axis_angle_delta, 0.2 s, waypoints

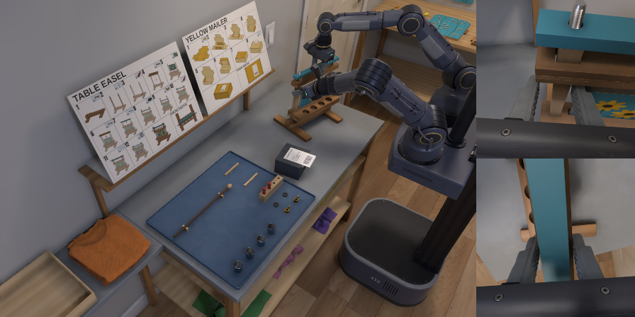R 581 43 271, 1 -1 -100, 97 -23 1, 36. L 598 171 228, 81 -19 -55, -22 -97 0, 35. Base. Camera -62 1449 1159, 45 -58 -69, -79 -61 0

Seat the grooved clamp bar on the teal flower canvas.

right position: 0.0 0.0 0.0; gripper: 2.6
left position: -1.4 0.2 0.2
base: 0.0 0.0 0.0
